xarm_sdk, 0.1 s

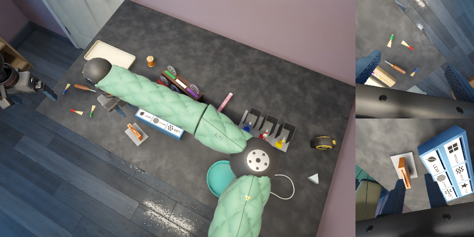R 821 -114 132, -19 -17 -97, 64 -77 0, 34. L 843 164 247, 0 0 -100, 0 100 0, 110. Camera 479 -300 885, 36 0 -93, -9 -100 -3
right.set_servo_cartesian([820.6, -113.7, 132.1, 179.8, 14.8, 39.6])
right.set_gripper_position(262)
left.set_servo_cartesian([843.5, 164.2, 246.5, -180.0, -0.1, -180.0])
left.set_gripper_position(850)

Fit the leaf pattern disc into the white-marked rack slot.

right.set_servo_cartesian([812.9, -115.2, 129.6, 179.8, 14.9, 39.1])
left.set_servo_cartesian([843.4, 164.5, 246.6, -180.0, 0.0, -180.0])
